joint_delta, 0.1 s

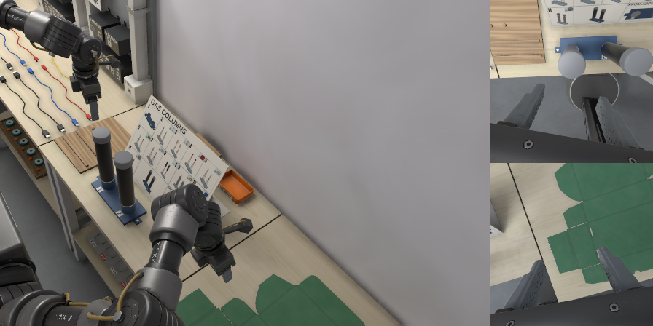R joints 150 48 -128 114 -76 25 -30, 486 -370 332, 26 0 -97, 0 -100 0, 70. L joints 151 29 -124 110 -73 48 -28, 442 246 371, -1 0 -100, -18 -98 0, 68. Torso joints 656. Camera 117 -787 1255, 48 51 -72, 80 -58 13

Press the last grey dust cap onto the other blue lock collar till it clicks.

done
